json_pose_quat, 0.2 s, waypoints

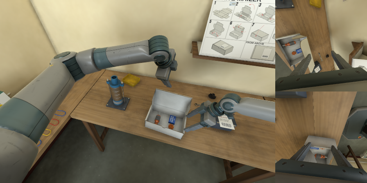R 557 -226 84, 10 43 -90, -97 23 0, 90. L 669 -92 323, 48 -35 -80, 80 -20 57, 90. Base. Camera 133 10 728, 70 10 -71, 15 -99 0
{"right": {"position": [0.557, -0.226, 0.084], "rotation": [0.179, -0.604, 0.764, 0.141], "gripper": 0.090}, "left": {"position": [0.669, -0.092, 0.323], "rotation": [0.298, 0.769, 0.557, 0.099], "gripper": 0.090}, "base": [0.000, 0.000, 0.000]}

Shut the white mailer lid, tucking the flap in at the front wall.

{"right": {"position": [0.556, -0.227, 0.070], "rotation": [0.169, -0.607, 0.765, 0.134]}, "left": {"position": [0.666, -0.086, 0.289], "rotation": [0.277, 0.770, 0.568, 0.090]}}
